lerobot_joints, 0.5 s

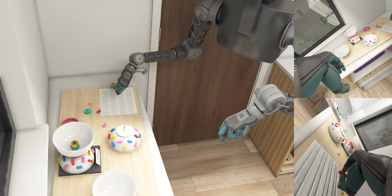R joints -19 14 32 105 54 -47 -79, 442 -508 82, 43 -36 -83, 82 53 19, 1, tips 18 34 107, 18 56 108, 7 43 73, -10 41 65. L joints 41 42 -29 106 61 -81 -3, 565 204 314, 0 0 -100, -77 64 0, 40, tips 15 -19 125, 23 -74 125, 6 -74 125, -10 -40 66. Torso joints 458. Base. Camera 1455 454 1183, -62 -46 -63, -62 78 4
{"right_j1.pos": -18.6, "right_j2.pos": 13.7, "right_j3.pos": 31.8, "right_j4.pos": 105.2, "right_j5.pos": 53.5, "right_j6.pos": -46.7, "right_j7.pos": -78.7, "right_grip.pos": 1, "right_thumb_x.pos": 18.1, "right_thumb_y.pos": 33.7, "right_thumb_z.pos": 106.7, "right_index_x.pos": 18.4, "right_index_y.pos": 56.4, "right_index_z.pos": 108.4, "right_middle_x.pos": 6.6, "right_middle_y.pos": 43.3, "right_middle_z.pos": 72.6, "right_ring_x.pos": -9.8, "right_ring_y.pos": 40.6, "right_ring_z.pos": 64.5, "left_j1.pos": 41.0, "left_j2.pos": 42.0, "left_j3.pos": -29.5, "left_j4.pos": 106.1, "left_j5.pos": 61.1, "left_j6.pos": -80.7, "left_j7.pos": -2.5, "left_grip.pos": 42, "left_thumb_x.pos": 14.7, "left_thumb_y.pos": -19.2, "left_thumb_z.pos": 124.6, "left_index_x.pos": 23.3, "left_index_y.pos": -74.1, "left_index_z.pos": 125.4, "left_middle_x.pos": 6.1, "left_middle_y.pos": -74.5, "left_middle_z.pos": 124.8, "left_ring_x.pos": -10.2, "left_ring_y.pos": -40.3, "left_ring_z.pos": 66.2, "t1.pos": 457.9, "forward.pos": 0.0, "left.pos": 0.0, "turn_left.pos": 0.0}

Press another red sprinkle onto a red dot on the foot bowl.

{"right_j1.pos": -23.1, "right_j2.pos": 20.1, "right_j3.pos": 20.7, "right_j4.pos": 107.3, "right_j5.pos": 67.2, "right_j6.pos": -43.2, "right_j7.pos": -108.6, "right_grip.pos": 0, "right_thumb_x.pos": 17.9, "right_thumb_y.pos": 36.5, "right_thumb_z.pos": 105.5, "right_index_x.pos": 18.9, "right_index_y.pos": 53.9, "right_index_z.pos": 106.9, "right_middle_x.pos": 6.6, "right_middle_y.pos": 43.5, "right_middle_z.pos": 72.2, "right_ring_x.pos": -9.8, "right_ring_y.pos": 40.6, "right_ring_z.pos": 64.1, "left_j1.pos": 41.0, "left_j2.pos": 42.0, "left_j3.pos": -29.5, "left_j4.pos": 106.1, "left_j5.pos": 61.1, "left_j6.pos": -80.7, "left_j7.pos": -2.5, "left_grip.pos": 41, "left_thumb_x.pos": 14.7, "left_thumb_y.pos": -19.5, "left_thumb_z.pos": 123.9, "left_index_x.pos": 23.3, "left_index_y.pos": -74.3, "left_index_z.pos": 125.5, "left_middle_x.pos": 6.0, "left_middle_y.pos": -74.7, "left_middle_z.pos": 124.9, "left_ring_x.pos": -10.3, "left_ring_y.pos": -40.3, "left_ring_z.pos": 65.7, "t1.pos": 457.9, "forward.pos": 0.0, "left.pos": 0.1, "turn_left.pos": 0.0}
